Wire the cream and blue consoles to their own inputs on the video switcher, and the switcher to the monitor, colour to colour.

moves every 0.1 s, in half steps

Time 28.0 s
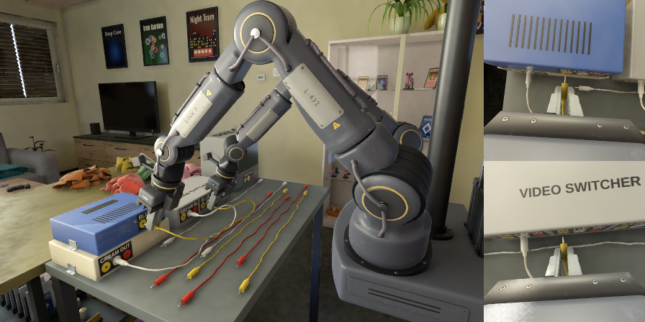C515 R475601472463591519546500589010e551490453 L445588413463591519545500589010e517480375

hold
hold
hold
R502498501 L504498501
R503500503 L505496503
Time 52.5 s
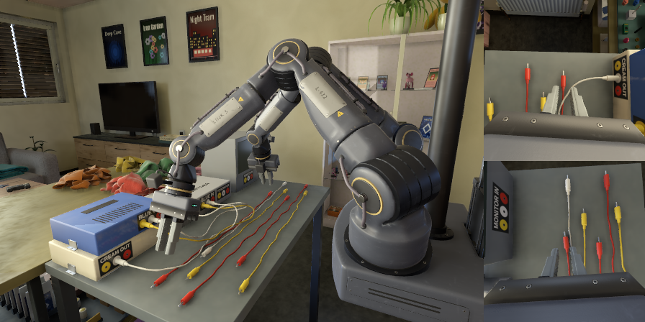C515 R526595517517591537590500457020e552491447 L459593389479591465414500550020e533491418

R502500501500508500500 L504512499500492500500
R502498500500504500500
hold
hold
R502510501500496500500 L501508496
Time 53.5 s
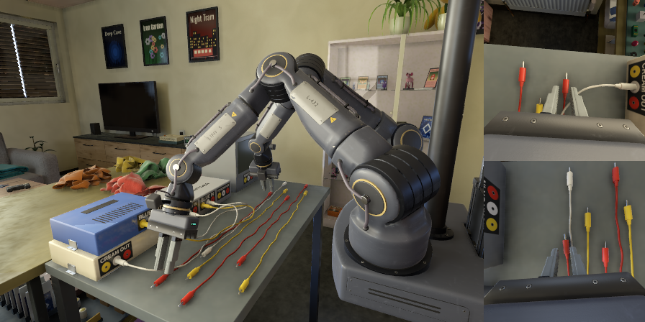C515 R527603520515591538592500462020e548495450 L458604385481591463411500546020e526497419

R506524509500498500500 L498524490
R503514505 L498514492
hold
hold
R502504501
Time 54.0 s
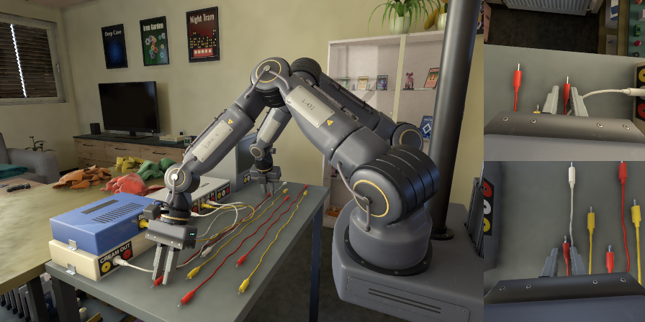C515 R528607521515591538593500463020e547497452 L458607384481591464411500546020e524500419

R502504501500500500479 L500498502502500500479
hold
L502498500500500500500
hold
hold
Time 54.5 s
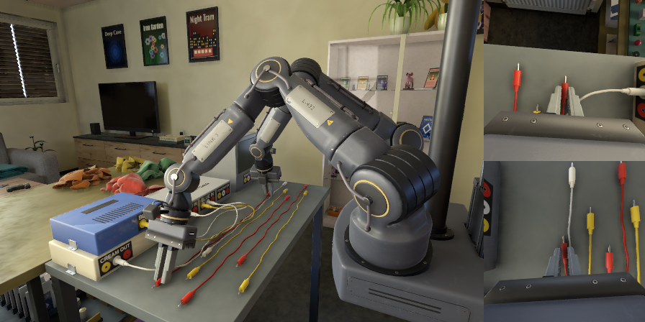C515 R528607521516591538593500463011e547497452 L458607384481591464411500546010e524499419

hold
hold
hold
R497488497500498502500 L503484503500502500500
R496472491500494502500 L505468511500506500500
R489446482500484500500 L508442523500518500500
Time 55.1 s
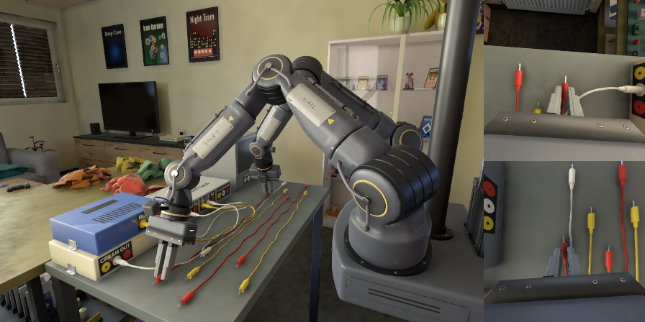C515 R527605521514591538593500464011e548495451 L458604385481591465412500548010e525497418

R481424474500472500500 L510424531500530500500
R476418469500466500500 L507420537500536500500
R469426465500464500500 L504428540500538500500
R459442452500462500500 L497440536500540500500
R455456441500462500500 L494456524500540500500
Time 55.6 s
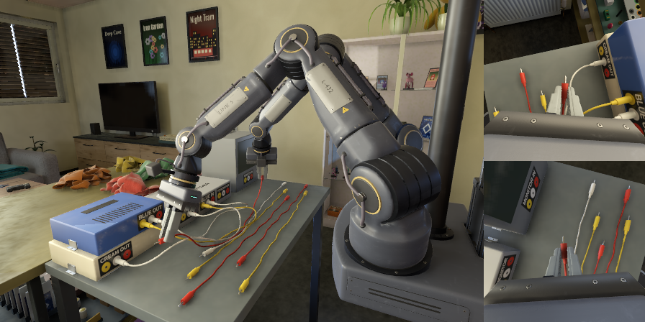C515 R520586512502591541600500494011e561482445 L459586394470591473432500573010e537483412

R453472433500462500500 L488472511500538500500
R452480430500462500500 L486482503500538500500
R451490428500462500500 L487488497500538500500
R453494427500464500500 L489494497500538502500
R453498427500464500500 L493496498502538501500
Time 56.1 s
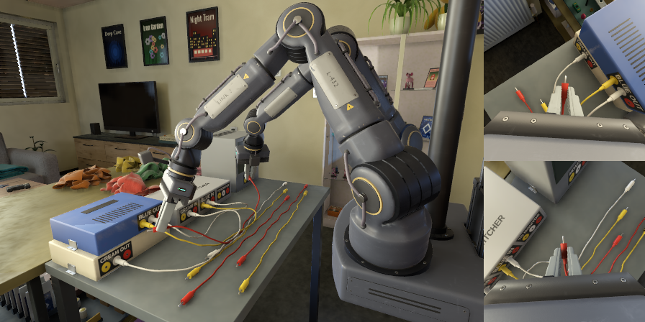C515 R507582493489591539596500528011e566478439 L455582396462591484462500593010e536476400

R453498425499462502500 L500498498502540500500
R453500425499462502500 L502498500500540500500
R455498427500462500500 L502498500500538500500
R456500429500464500500 L496500499500538500500
R454502429500464500500 L490502494500538500500
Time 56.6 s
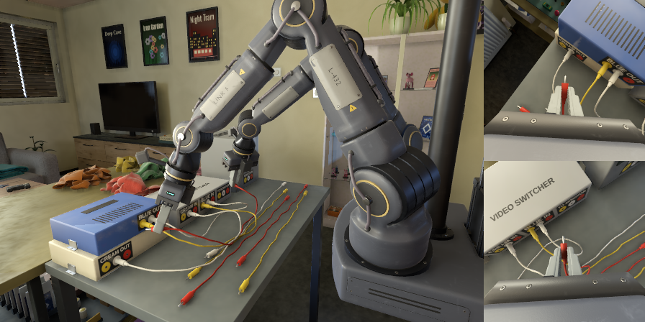C515 R494582474476591533581500559011e567479436 L454582395460592499497500600010e532472385

R450510430500462500500 L484510494500540500500
R449516434498462500500 L478518495500540500500
R450532448498462500500 L473536500500538500500
R452546464499464502500 L471554507500538500500
R460558487500468502500 L470566512502534500500
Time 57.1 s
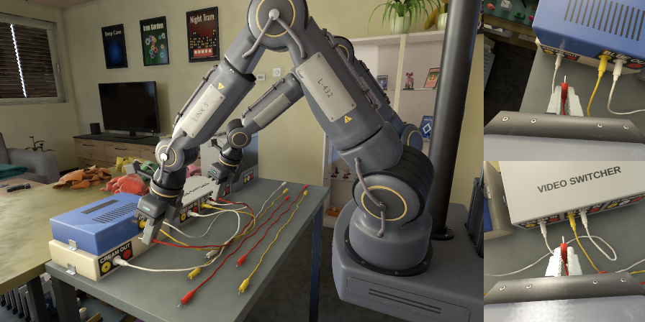C515 R480588458466591523556500583011e560484437 L448590395462592513532500595010e520477371

R468558504500476500500 L469566516502528501500
R471548515498486500500 L469554518500516502500
R472536519 L470540520500508500500
R477518516 L475520516
R484506510 L484508510
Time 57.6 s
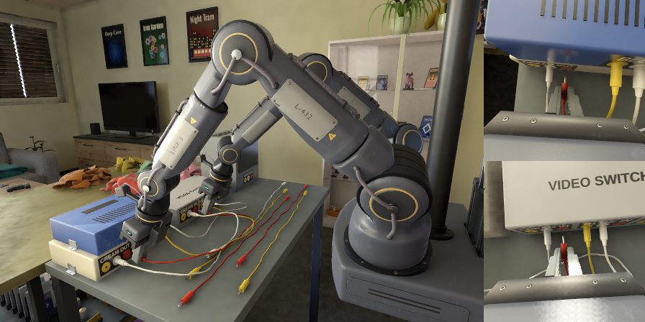C515 R472600461464591518546501589011e550493444 L439603399465592519546499589010e507489369

L493500504
R500498502 L498498500499500502500
L502496500
hold
hold
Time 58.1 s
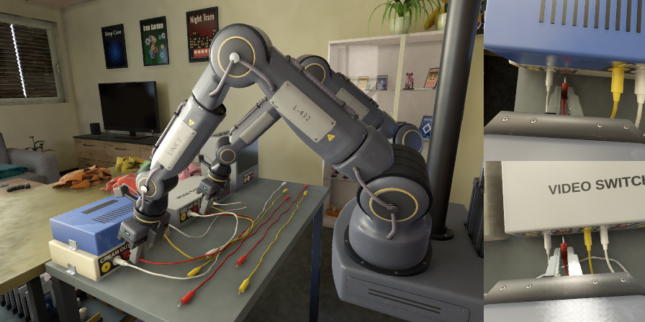C515 R471600462464591518546501589011e550493444 L438603400464591518546500589010e507489370

R497498503502500500500 L499498504
R493496506 L496496507
R492498508 L492496508
R492498508 L491496506
R489498507500500502500 L491498506
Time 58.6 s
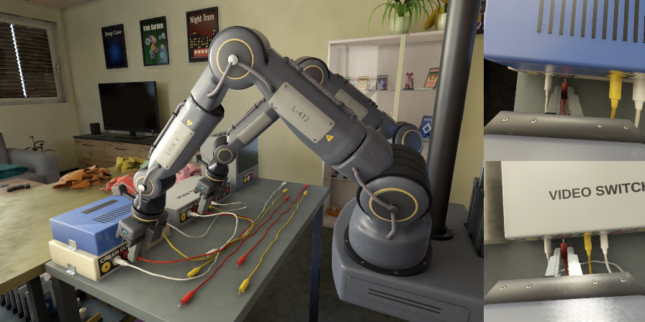C515 R469600463464591519546500589011e549495445 L436603401464592518545500589010e506490371

R489498507 L489498507
R491498506 L493498506
hold
hold
R491498506 L491496506
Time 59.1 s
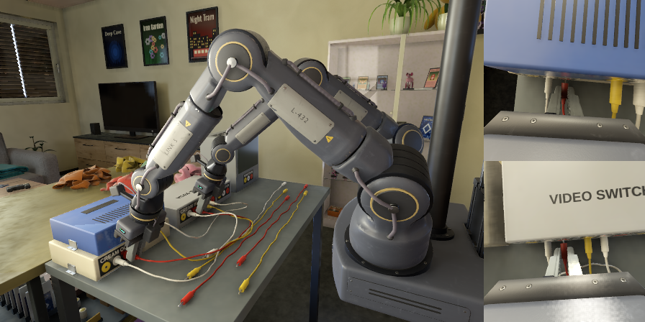C515 R467600463464591519546500589011e548496446 L435603401465592518545500589010e505491371

R484498510 L484496510
R481496513 L481496513
R477496514 L477494514
R475496514 L475494514
R480494511 L479494514
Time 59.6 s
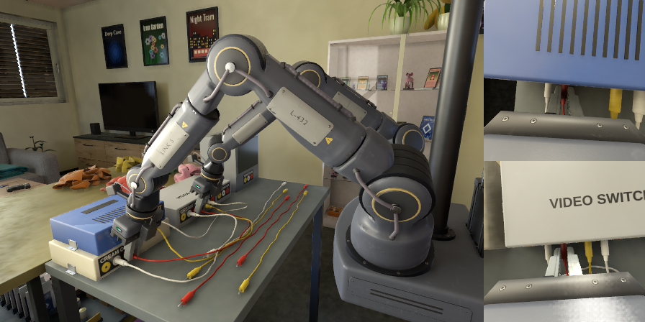C515 R466600464466592518546499589011e547497447 L434603402467593517546500589010e504493372

R484496510 L486494510
R491496506 L493496506
R497498503 L500496502
R500498502 L504496501
R502498501 L504496501
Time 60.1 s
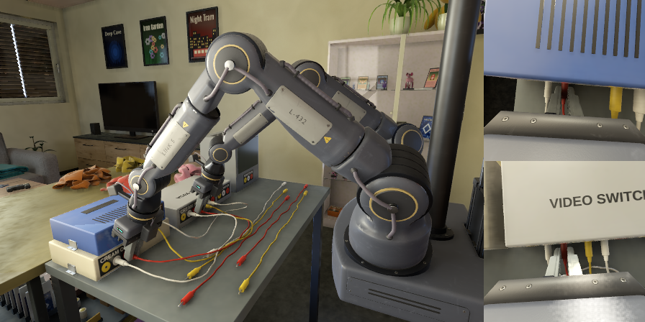C515 R466600464464592519546500589011e547496447 L434603402464592518545500589010e505492372

hold
hold
R500498502500500502510
hold
hold
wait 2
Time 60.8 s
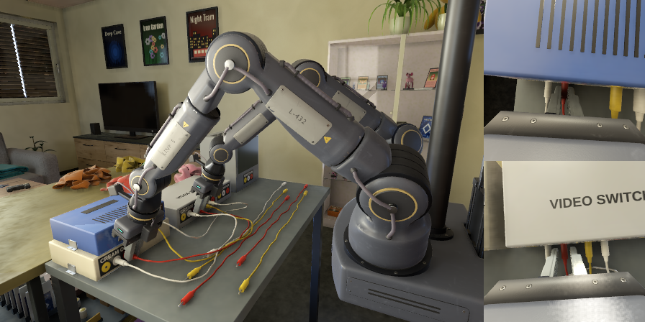C515 R466600464464591519546500589021e548496446 L434603402464591518545500589010e505492372

hold
R504496501
R513486501500502500500
R524474504500506500500
R547470525500516500500
R566470550500530500500
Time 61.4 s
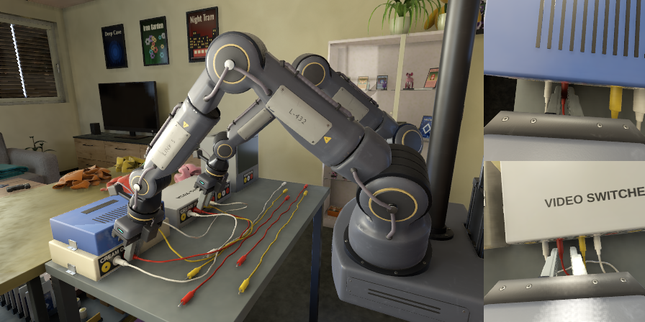C515 R471596466465591521550500586021e551492445 L434603402464591518545500589010e505492372

R574480566500536500500
R571490571500538500500
R570496575500540500500
R568498576500540500500
R568500574500540500500
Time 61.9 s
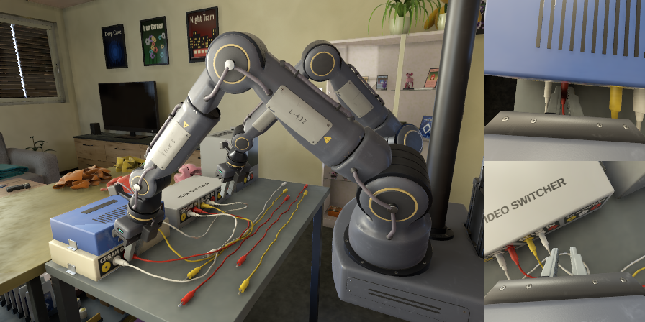C515 R487593483473591531575500566021e557485445 L434603402464591518545500589010e505492372

R568498574500538500500
R571498577502538500500
R568500576501538498500
R568500574500538498500
R568498574500540500500
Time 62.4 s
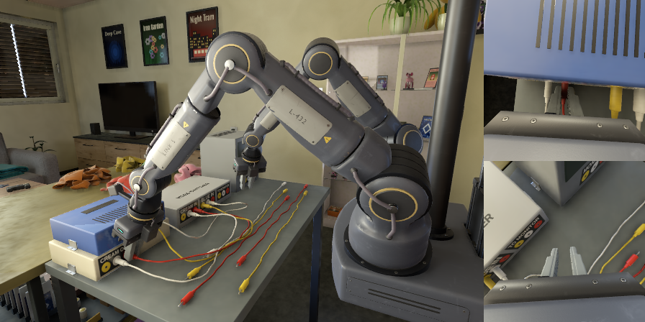C515 R507593505487591539594499533021e558484448 L434603402464591518545500589010e505492372

R570498575500540500500
R570498575500540500500
R568498574500538500500
R570500575500538500500
R570500575500540500500
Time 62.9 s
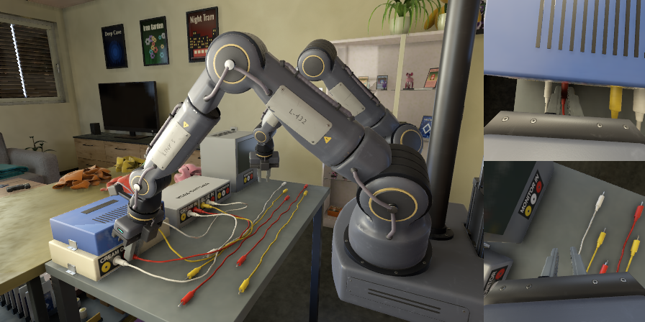C515 R524593525502591541600499497021e557484456 L434603402464591518545500589010e505492372

R568498574502538500500
R568498574502538500500
R565500572500538500500
R557502562500532500500
R545502551500526500500
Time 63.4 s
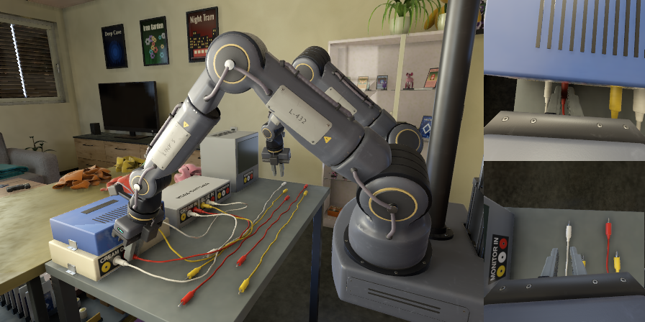C515 R541594543515591538593499464021e555488467 L434603402464591518545500589010e505492372

R530504532500518500500
R519504518500510500500
R510502506
R504500501
hold
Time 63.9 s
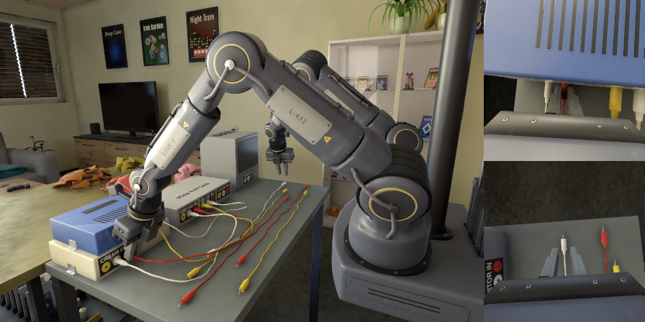C515 R545595548519591536590499456021e555489471 L434603402464591518545500589010e505492372

hold
R502510501500502502500
R500522502
R503534505500504500500
R504540509500504500500
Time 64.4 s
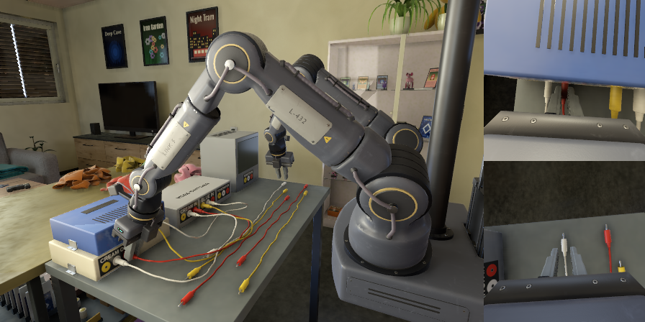C515 R546600549519591536589499454021e553492473 L434603402464591518545500589010e505492372

R507542511500504502500
R507536511
R506524509
R503514505
R502506501
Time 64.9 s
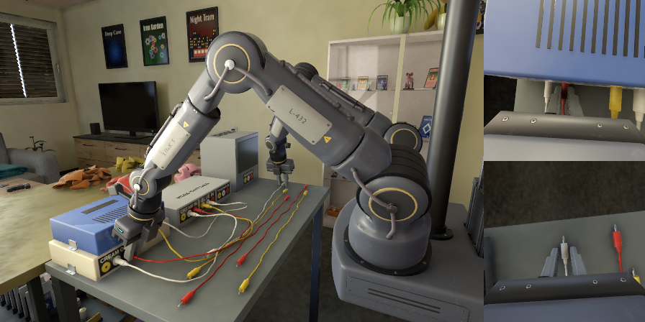C515 R546607551519591536588500453021e550498477 L434603402464591518545500589010e505492372

hold
hold
R502498500500500500479
hold
hold
hold
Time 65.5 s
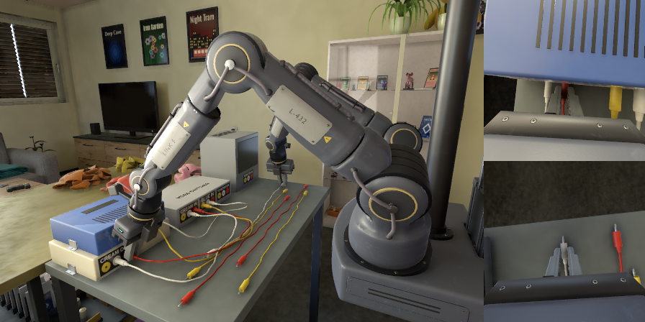C515 R546607551519591536588500453011e550498477 L434603402464591518545500589010e505492372

hold
hold
hold
hold
L504496501500502500510
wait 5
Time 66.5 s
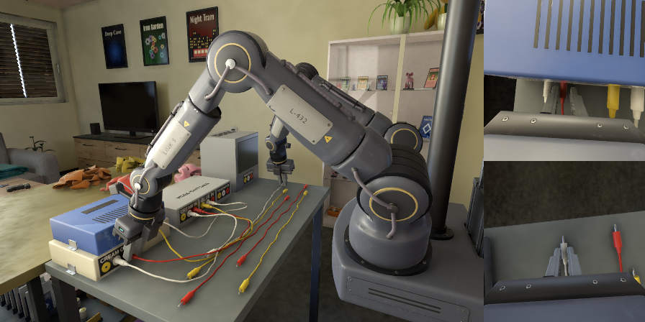C515 R546607551519591536588500453010e550498477 L434603402464591518546500589020e505492371

R502496501 L503492497500498500500
R506488507 L505478497
R510474516 L512450499500490500500
R515458529500498500500 L524424504500476500500
R518450541 L539412517500466500500
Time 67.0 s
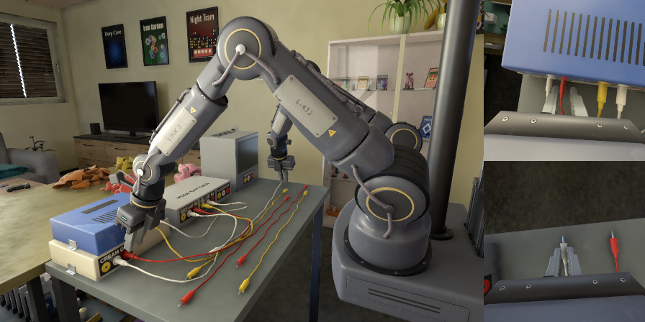C515 R548603554519591536588500453010e552495478 L436593402462591515538500592020e511485374

R518454547500498500500 L556426534500464500500
R517460551500496500500 L566450552500462500500
R518466555 L571474563500460500500
R518470557502496500500 L573490569500460500500
R517476560502496500500 L573498569498462500500
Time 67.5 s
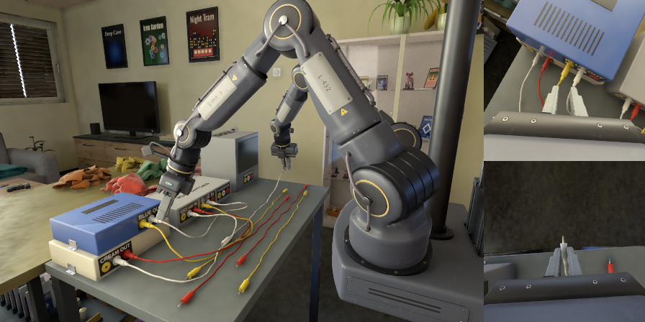C515 R552593569518591537590500456010e559492487 L453582416459591502504500600020e532476395

R515480560500496500500 L575498570500462500500
R515482562 L575498572500462500500
R517482560500496502500 L573498569500462500500
R517482560502496501500 L573500569500460500500
R517480562502496500500 L575500570500460500500e575538570
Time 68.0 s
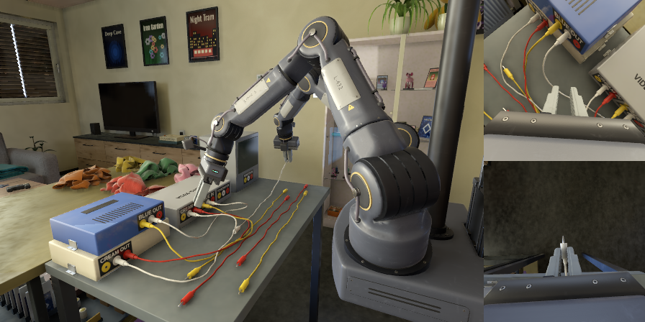C515 R557588585517591537591500459010e564494498 L473582435461591487468500595020e553481417

R513480561 L575500568500462500500
R515480562500496500500 L575500570500462500500
R515482560 L573500569500460500500
R517482560500496502500 L572498567502462500500
R515480560 L575498568502462500500
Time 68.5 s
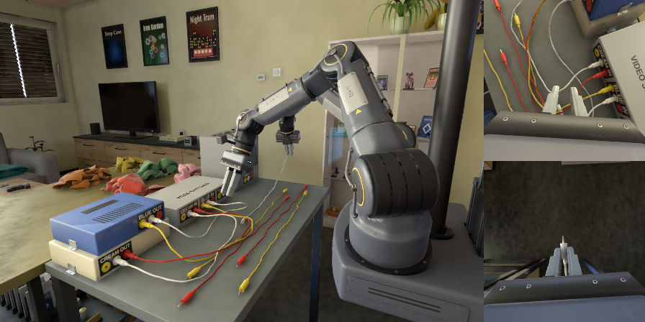C515 R560584602515591538592500462010e569501509 L492582454468591474437500578020e569491430

R516480556502496500500 L575500570500462500500
R511484545 L573502569500462500500
R508490531 L570512565502462500500
R505492519 L569526563501460498500
R504494509 L556540550500464498500
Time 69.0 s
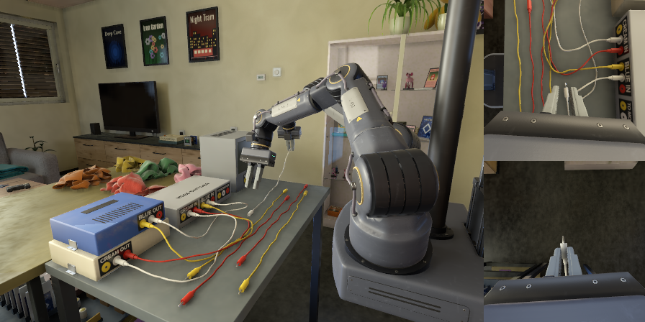C515 R563581614515591538593500463010e573508517 L511584473479591465414500551020e574504439

L534550531500470500500
L517546512500478500500
L507534502502486500500
L502516500502494500500
hold
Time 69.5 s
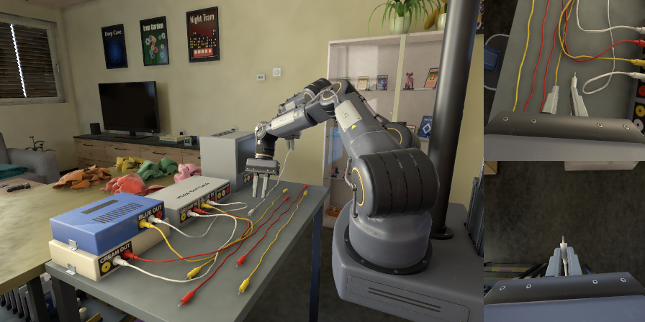C515 R563580614515591538593500463010e574508517 L516594477486591461406500535020e571513443

L500500498
hold
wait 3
R499496496 L499498494
R499496494
hold
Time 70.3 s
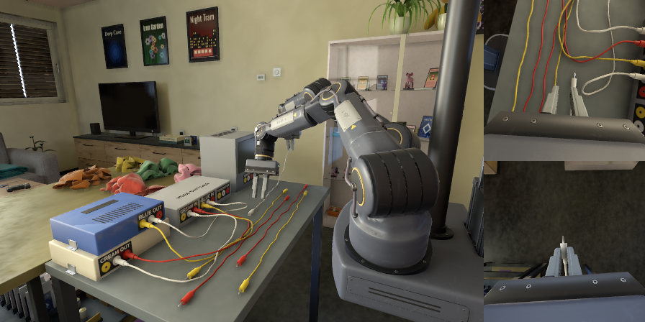C515 R563580614515591538593500463010e573508517 L516595477486591462406500535020e571513443

R501496498
hold
hold
hold
L494506499
L484518502
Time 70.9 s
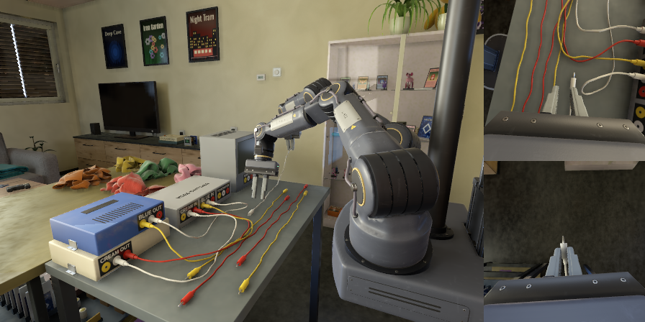C515 R563580614515591538593500463010e574508517 L515596477486591462406500535020e571513443

L477532499500502500500
L475540498502504500500
L479542491502504500500
L485536489
L493526489e500524508
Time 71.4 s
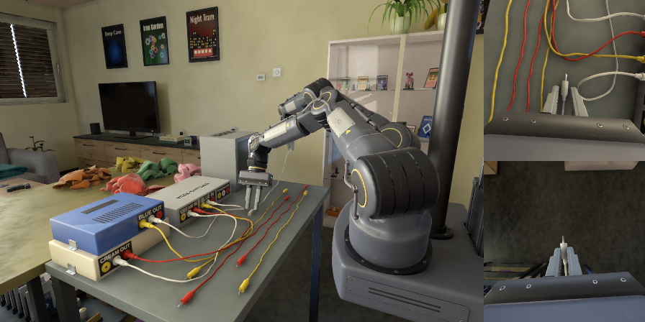C515 R563580614515591538593500463010e574508517 L509606476485591462407500537020e566519445

L496516493e503518505
L499506496500500502500e500504500
Le496502501
hold
L501498498500500500479
hold
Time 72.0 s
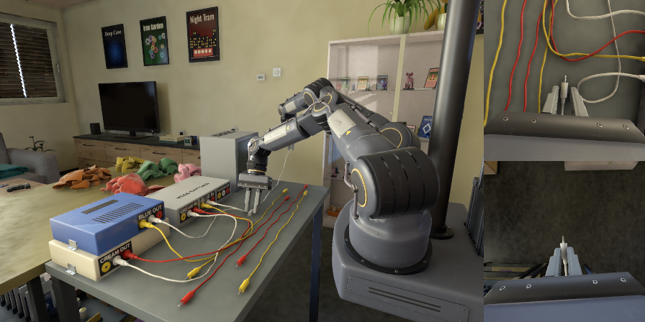C515 R563580614515591538593500463010e573508517 L509607476485591462407500537020e567521446

hold
hold
hold
hold
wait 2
R494498483500498500500 L502490500500502500500
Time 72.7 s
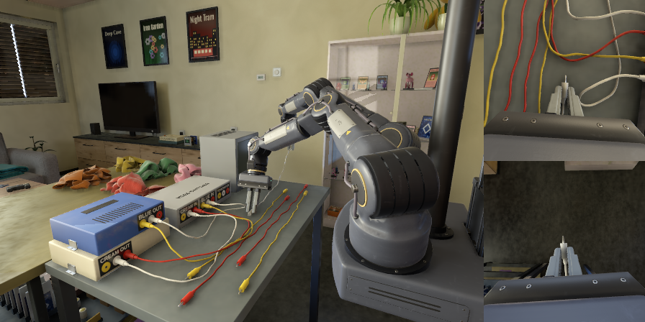C515 R563580614515591538593500463010e573508517 L509607476485591462407500537010e567520446

R486498468500494500500 L502478500500504500500
R477496450500484500500 L501464504500512500500
R470496435500472500500 L501456506500524500500
R466498430500466500500 L500454510500534500500
R469498433498466500500 L500458510500538500500
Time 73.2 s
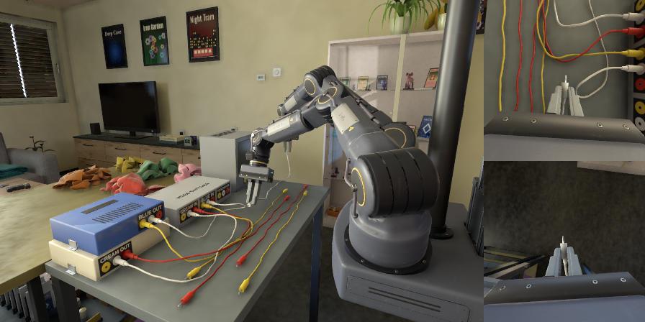C515 R557580601508591541598500480010e572496508 L509599477479591465414500551010e570515444

R470498437498466500500 L497462511500538500500
R470498437500466500500 L495462512500538500500
R470498435500466500500 L493464514500538500500
R470498437500468500500 L494464516502540500500
R470498437498468500500 L494468516502540500500
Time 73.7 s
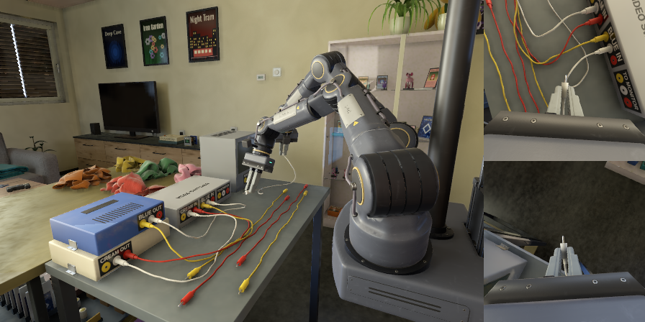C515 R548581585495591541599500511010e577485500 L508589482469591474438500578010e573507440

R470500437500466500500 L494468516500540502500
R470498437500466500500 L494474516500538502500
R472498437500466500500 L494478518500538500500
R470498437498466500500 L492480516500538500500
R471500439498468500500 L494484516500538500500
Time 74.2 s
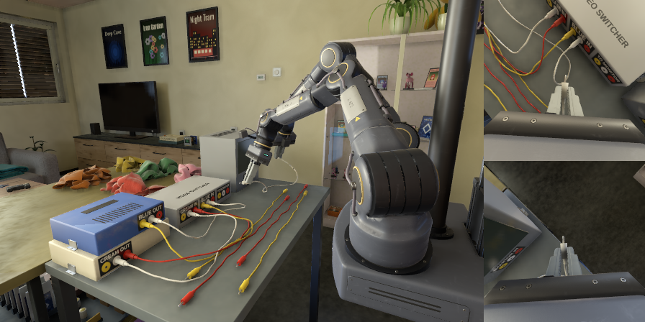C515 R540581569483591537591500542010e583478495 L506583487461591487469500595010e574500437

R471498439500468500500 L494490518502538500500
R470498437500466500500 L494494518502538500500
R470500437500466500500 L492496518500540500500
R469504440500468500500 L493500520500540500500
R467512442500466500500 L491510521500538500500
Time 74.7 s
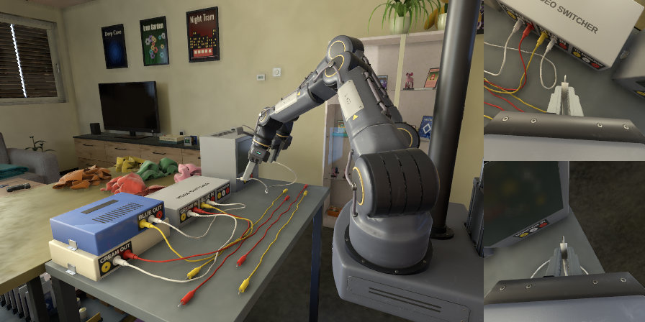C515 R533581555474591531576500565010e588475493 L504582492459591501502500600010e570495434

R464520447500466500500 L486520520500538500500
R466532463500468500500 L482534521500538500500e468510504
R467546475500468500500 L478546518502538500500e461516508
R469554493498472500500 L475554516502534500500
R471554507499476502500 L474554513500528500500
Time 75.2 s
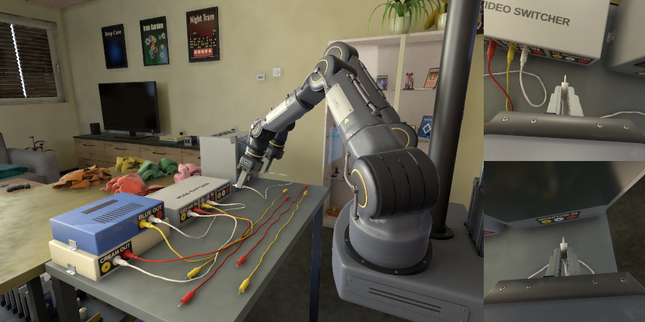C515 R523592545466592520551500586010e586480501 L498592498463591516538500592010e561498435

R470546514500486502500 L470546514500516500500
R468534514 L470536514502506500500
R474518511 L474520513
R483506508 L483506508
R493498504 L492498502
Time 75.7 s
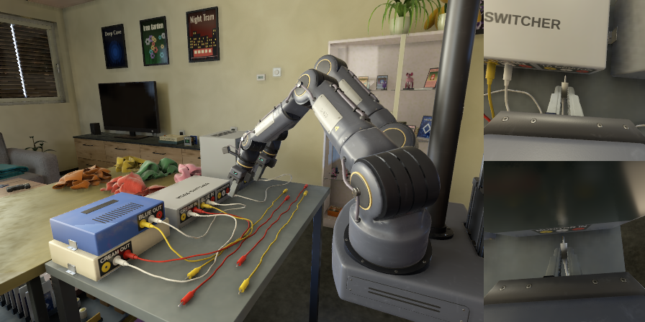C515 R516600549464591518546500589010e581489507 L491600502464591519545499589010e553505437

R498498499
hold
hold
R501498498500498500500
hold
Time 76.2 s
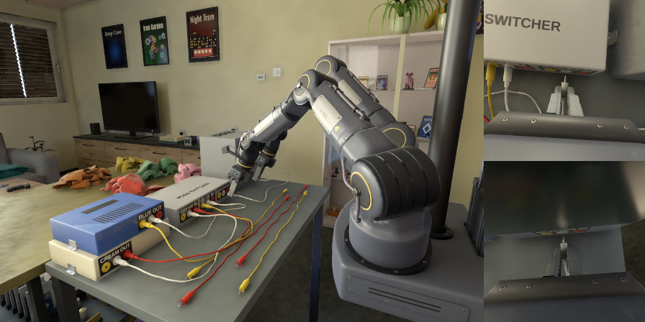C515 R515600549464591518545501589010e580489507 L491600502464591519545499589010e552505437

hold
hold
hold
hold
hold
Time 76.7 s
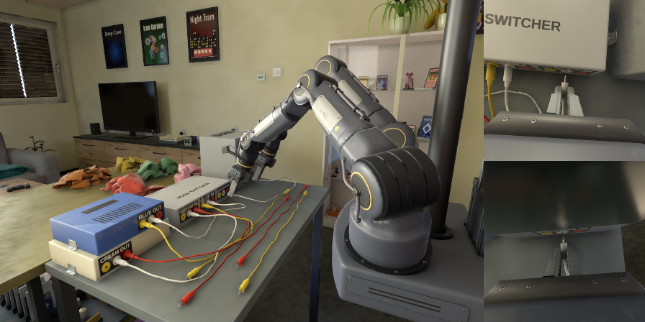C515 R515600549464591518545501589010e581489507 L491600502464591519545499589010e552505437

hold
hold
R496498501502500500500 L496498501498500500500
R491498504 L491498504
R489498505 L487498505
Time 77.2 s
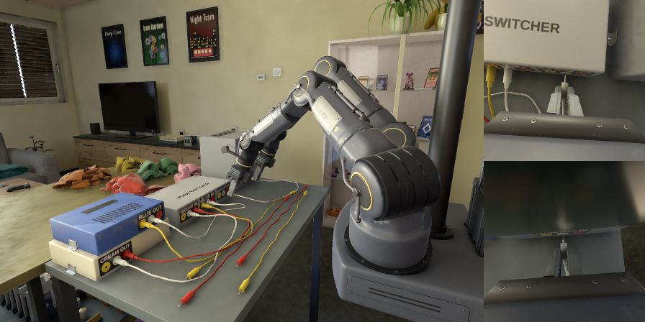C515 R514600549464591518545500589010e580489507 L490600502464592518545500589010e552506438

R488496503 L487498505500502502500
R488496503 L489498505
R487498505 L489498505
R491498504
L493498504502500501500
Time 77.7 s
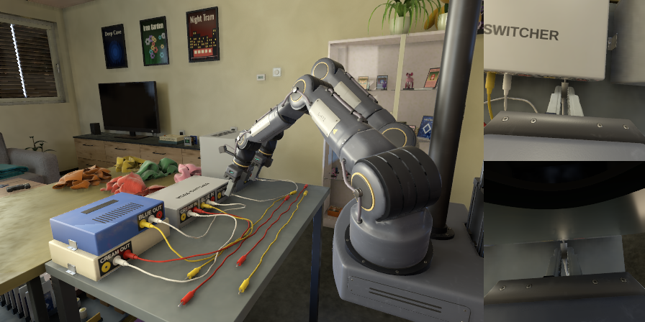C515 R512600550464592518545500589010e578491507 L488600503464592518546501589010e550508438

hold
hold
R489496505 L489496505
R482496509 L482496509
R478494510 L476496510
R474494513 L472494513
